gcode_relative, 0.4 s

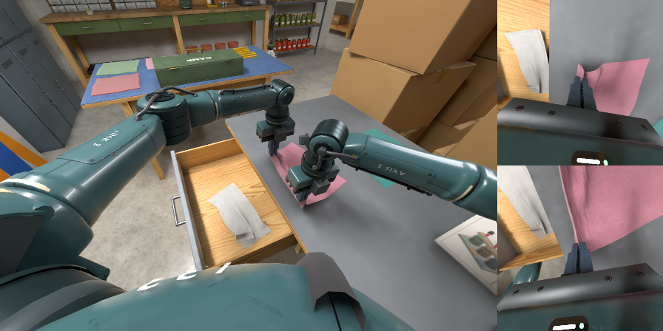R 440 -19 849, 6 5 -100, 63 -77 0, 2. L 599 101 844, 0 0 -100, 64 -77 0, 2. Base. Head 18 46. Camera 106 25 1281, 66 22 -72, 31 -95 0

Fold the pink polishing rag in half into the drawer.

T1 G91 G1 X-9.0 Y11.6 Z41.4 A0.0 B-0.1 C0.5 S0.0
T2 G91 G1 X-8.9 Y13.3 Z41.0 A0.1 B-0.1 C0.5 S0.0
